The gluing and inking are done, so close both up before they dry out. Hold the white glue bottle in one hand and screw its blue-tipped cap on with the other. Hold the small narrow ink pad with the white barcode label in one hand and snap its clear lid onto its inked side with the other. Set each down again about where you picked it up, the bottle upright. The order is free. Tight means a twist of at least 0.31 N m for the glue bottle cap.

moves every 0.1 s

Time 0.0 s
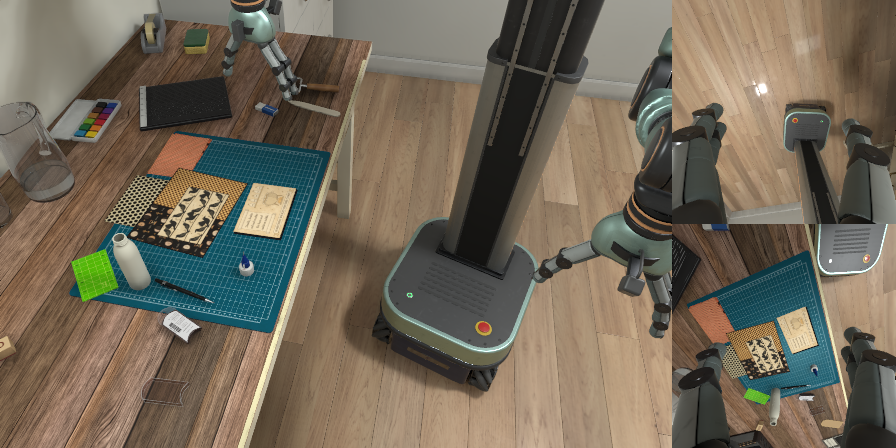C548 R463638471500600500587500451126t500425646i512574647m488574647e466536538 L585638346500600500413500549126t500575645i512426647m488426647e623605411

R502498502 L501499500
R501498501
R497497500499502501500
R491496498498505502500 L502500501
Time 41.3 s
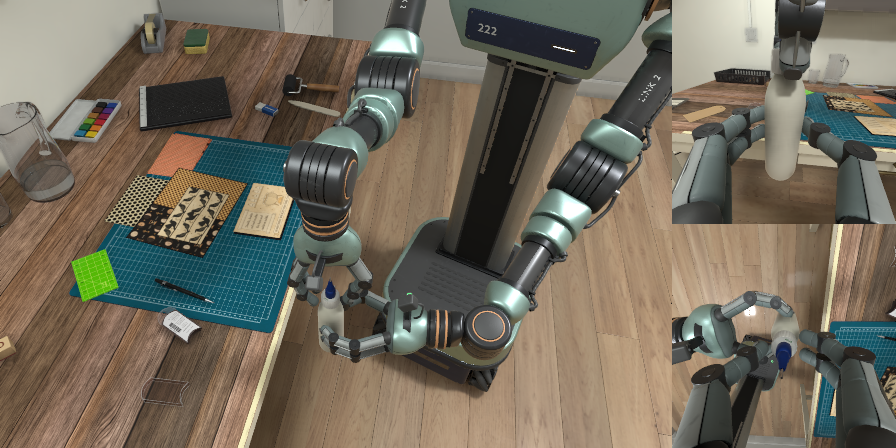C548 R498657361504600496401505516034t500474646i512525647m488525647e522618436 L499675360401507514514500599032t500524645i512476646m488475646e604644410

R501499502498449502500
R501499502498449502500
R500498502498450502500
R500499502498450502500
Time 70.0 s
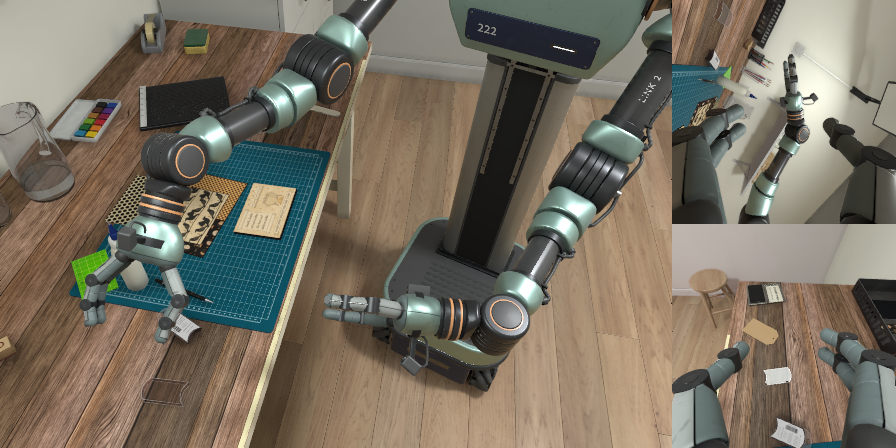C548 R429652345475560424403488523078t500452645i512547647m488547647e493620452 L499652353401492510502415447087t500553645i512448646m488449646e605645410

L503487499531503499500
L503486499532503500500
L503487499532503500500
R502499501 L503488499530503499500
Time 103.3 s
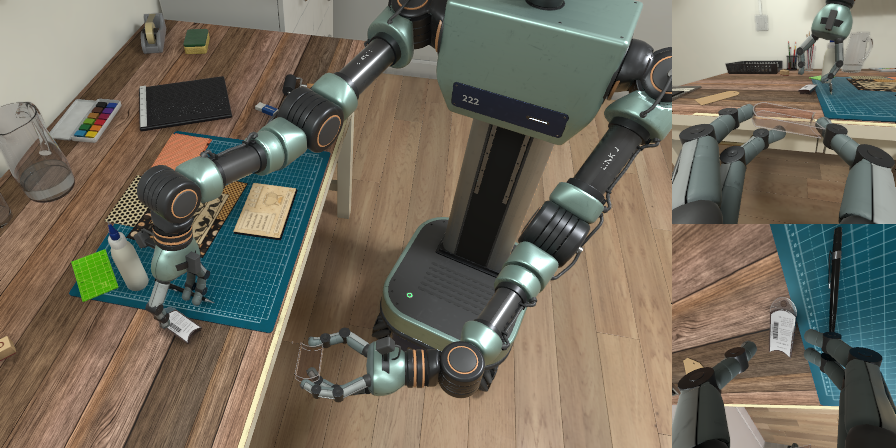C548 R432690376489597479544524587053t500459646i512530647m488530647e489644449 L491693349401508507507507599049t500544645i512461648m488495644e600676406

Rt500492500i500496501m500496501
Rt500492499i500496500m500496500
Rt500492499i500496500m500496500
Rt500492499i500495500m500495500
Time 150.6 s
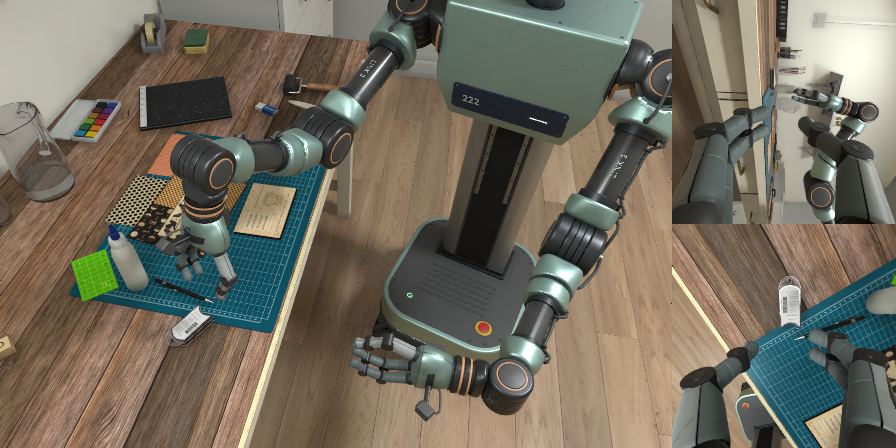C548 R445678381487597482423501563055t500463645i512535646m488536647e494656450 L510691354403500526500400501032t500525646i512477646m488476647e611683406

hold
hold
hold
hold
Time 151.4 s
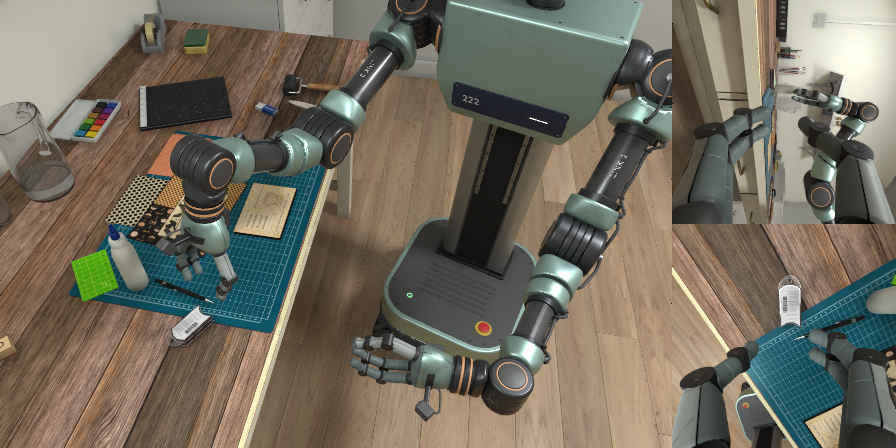C548 R445678381487597482423502563055t500463645i512535646m488536647e494656450 L510691354403500526500400501032t500525646i512477646m488476647e611683406

done
